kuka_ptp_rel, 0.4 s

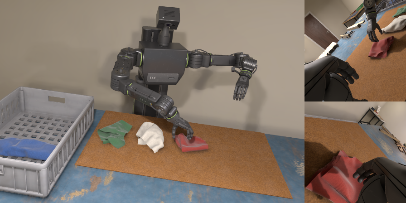R joints 85 22 -91 63 118 -58 -53, 602 -21 50, 0 5 -100, 10 99 5, 56, tips 13 5 104, 18 73 105, 3 73 105, -11 74 102, -22 72 92. L joints 94 92 -80 119 105 -56 -12, 448 323 187, 13 -11 -99, -78 61 -17, 40, tips 13 -13 104, 18 -66 105, 3 -65 105, -11 -66 102, -23 -68 92. Torso joints 619. Base. Camera 1806 -530 807, -87 25 -41, 23 97 10

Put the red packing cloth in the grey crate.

R: PTP_REL {A1 -2.34, A2 -1.11, A3 -1.29, A4 -1.40, A5 0.13, A6 2.45, A7 -1.87}
R: GRIP(55.5)
L: PTP_REL {A1 -0.23, A2 0.10, A3 -0.24, A4 0.11, A5 -0.14, A6 0.41, A7 -0.12}
SET_torso({t1 2.4})
